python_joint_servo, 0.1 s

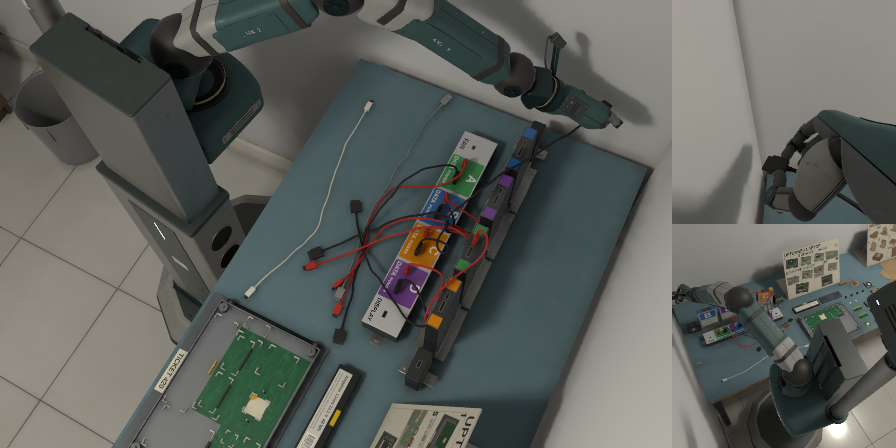R joints 59 54 77 -5 56, 485 -645 185, 66 -13 -74, -19 -98 0, 10, tips 17 29 107, 18 63 110, 6 45 63. Torso joints 683. Base. Camera -439 -826 1431, 31 32 -89, 60 -79 -7
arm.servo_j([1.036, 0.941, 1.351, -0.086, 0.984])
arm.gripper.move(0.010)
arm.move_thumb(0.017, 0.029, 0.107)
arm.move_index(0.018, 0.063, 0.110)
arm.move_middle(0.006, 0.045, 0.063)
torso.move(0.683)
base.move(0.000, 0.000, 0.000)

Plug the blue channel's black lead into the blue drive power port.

arm.servo_j([1.030, 0.960, 1.334, -0.112, 1.010])
arm.gripper.move(0.000)
arm.move_thumb(0.017, 0.040, 0.101)
arm.move_index(0.020, 0.048, 0.101)
